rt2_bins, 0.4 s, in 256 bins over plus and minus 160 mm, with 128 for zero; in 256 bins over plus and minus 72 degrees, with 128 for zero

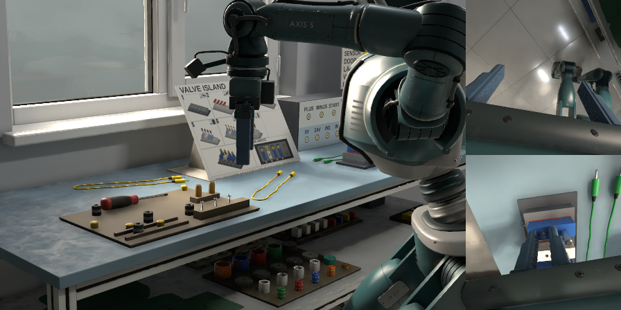R 34 -693 85, 0 0 -100, 83 -56 0, 17. L 348 370 259, 0 0 -100, 0 -100 0, 110. Base. Camera 287 1441 475, 7 -98 -21, -100 -8 1

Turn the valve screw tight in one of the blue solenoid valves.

0 128 128 128 128 128 192 254 128 128 128 128 128 128 0 128 128 128
